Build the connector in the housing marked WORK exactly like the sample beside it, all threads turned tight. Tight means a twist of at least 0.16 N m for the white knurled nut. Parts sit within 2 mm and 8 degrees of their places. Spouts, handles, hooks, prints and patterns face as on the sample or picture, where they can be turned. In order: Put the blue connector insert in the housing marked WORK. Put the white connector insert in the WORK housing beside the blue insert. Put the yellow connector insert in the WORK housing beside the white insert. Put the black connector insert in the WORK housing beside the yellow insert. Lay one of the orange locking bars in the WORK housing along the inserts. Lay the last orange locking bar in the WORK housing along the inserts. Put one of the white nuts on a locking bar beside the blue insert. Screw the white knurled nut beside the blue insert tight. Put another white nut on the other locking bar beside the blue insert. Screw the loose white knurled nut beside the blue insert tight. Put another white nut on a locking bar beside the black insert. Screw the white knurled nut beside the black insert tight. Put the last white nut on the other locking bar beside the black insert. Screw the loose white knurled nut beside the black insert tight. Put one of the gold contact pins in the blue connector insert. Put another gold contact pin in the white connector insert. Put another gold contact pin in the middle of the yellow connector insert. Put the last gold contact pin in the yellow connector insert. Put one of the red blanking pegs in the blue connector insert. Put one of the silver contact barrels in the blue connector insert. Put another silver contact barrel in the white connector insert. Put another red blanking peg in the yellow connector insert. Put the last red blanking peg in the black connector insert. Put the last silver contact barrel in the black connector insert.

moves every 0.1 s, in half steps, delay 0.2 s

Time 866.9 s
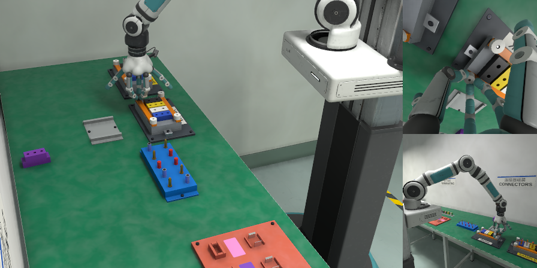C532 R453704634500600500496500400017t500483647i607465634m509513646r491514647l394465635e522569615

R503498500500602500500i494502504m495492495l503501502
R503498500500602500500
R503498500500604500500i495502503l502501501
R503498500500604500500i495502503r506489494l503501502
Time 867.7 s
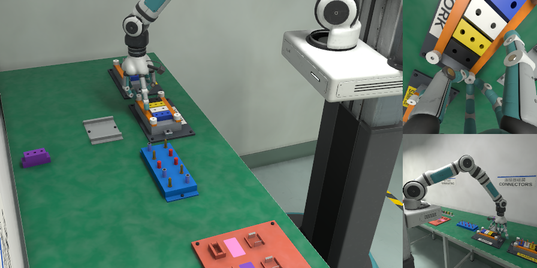C532 R453704634500600500400500504017t500484646i594470643m510514646r491514647l402468641e522569615

R504498499500604500500l503501501
R503498498498602501500
R503498498498602501500i501500499m493492495r505489494l504501502
R503496500500604500500
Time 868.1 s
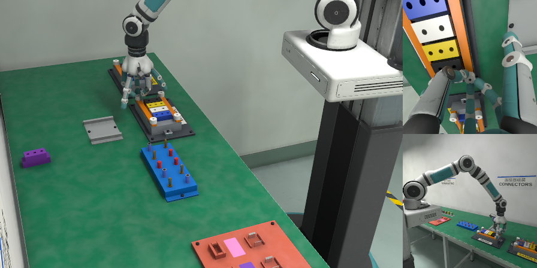C532 R453704635500600500433500574017t500484646i593470644m510514646r491514647l406469643e522569615

R503496500500604500500
R503498498500604500500i498500501l502501501
R503498498500604500500
R502498499500604500500
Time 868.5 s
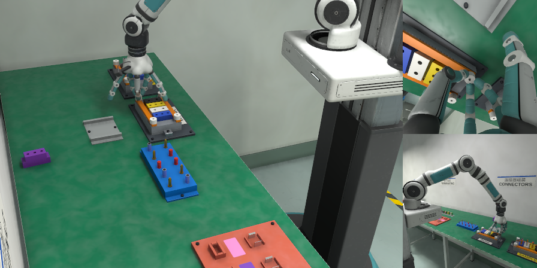C532 R453704635500600500505500600017t500484646i593470644m510513646r491514647l410470645e522569615

R502496499500604500500
R503496500500604500500
R503498500500602500500
R502498499500592500500
